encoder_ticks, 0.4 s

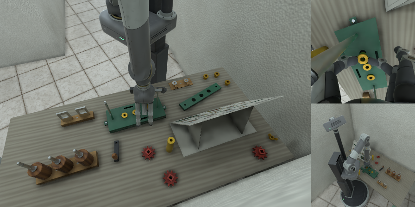R joints -56 46 1 136 -33 0 50, 230 279 73, -3 -2 -100, 77 64 -3, 25, tips 0 -26 159, 30 96 176, 0 23 160, -30 108 171. Torso joints 878. Base. Camera 540 627 781, -42 -38 -83, -67 74 0
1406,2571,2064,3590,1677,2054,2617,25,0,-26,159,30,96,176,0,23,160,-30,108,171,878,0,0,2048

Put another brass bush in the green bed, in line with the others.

1374,2589,2038,3589,1692,2024,2630,10,0,-11,151,30,95,176,0,0,148,-30,107,170,878,0,0,2048
